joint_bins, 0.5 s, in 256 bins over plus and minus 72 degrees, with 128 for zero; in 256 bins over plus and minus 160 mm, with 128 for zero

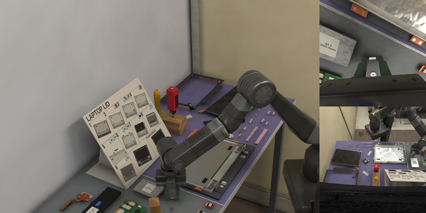R joints -110 54 63 0 63 111, -95 604 17, 0 0 -100, -1 -100 0, 29. Torso joints 428. Base. Camera -1283 527 1142, 85 7 -52, 4 -100 -7

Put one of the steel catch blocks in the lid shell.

128 128 128 128 128 128 59 128 128 128 128
